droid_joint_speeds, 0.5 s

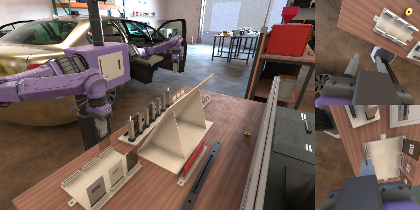R joints 121 93 62 133 -52 -114 -6, 361 -341 130, 1 0 -100, 100 -10 1, 3. L joints 127 109 72 123 -35 -142 81, 330 470 182, 0 0 -100, 17 -99 0, 46. Torso joints 790. Base. Camera 837 -738 537, -43 78 -45, 88 48 -1

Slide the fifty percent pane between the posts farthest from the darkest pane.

[0.20, -0.46, 0.17, 0.04, 0.47, -0.01, 0.44, 1.00, 0.00, 0.00, 0.00, 0.00, 0.00, 0.00, 0.00, 0.51, 0.000, 0.000, 0.000, 0.000]
